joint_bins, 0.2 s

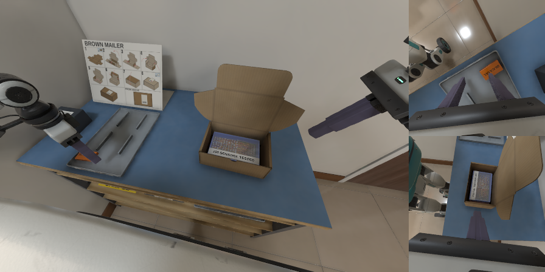R joints 128 62 -117 106 -54 74 -48, 434 -217 213, 5 43 -90, 100 -7 2, 0. L joints 90 98 -94 115 88 -86 -4, 320 479 53, 0 0 -100, 37 93 0, 70. Torso joints 310. Base. Head 12 50. Camera 145 16 475, 63 13 -77, 21 -98 0

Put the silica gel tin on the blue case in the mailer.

128 128 128 128 128 127 128 0 131 129 125 120 129 129 66 135 129 128 128 128 128 128
